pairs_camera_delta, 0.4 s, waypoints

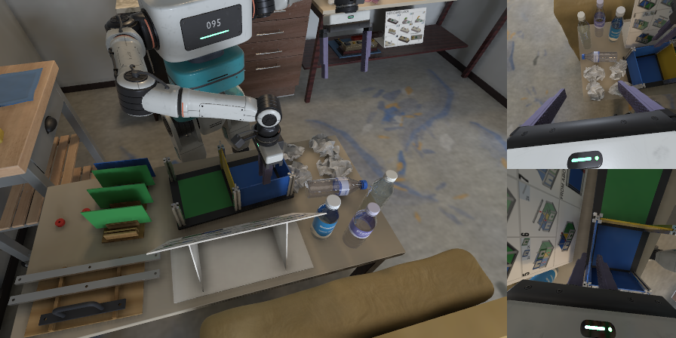R 34 23 869, 0 62 78, -31 -74 59, 24. L 292 -314 895, 12 89 45, -96 21 -17, 128. Base. Camera 1616, 1 -62 -79

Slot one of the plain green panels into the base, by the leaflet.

R: position x=-66 y=-12 z=-37 rotation rx=+0.1 ry=+0.3 rz=+1.4 grip=+3 | L: position x=+0 y=+0 z=+0 | base forward=+0 left=+0 turn_left=+0.0
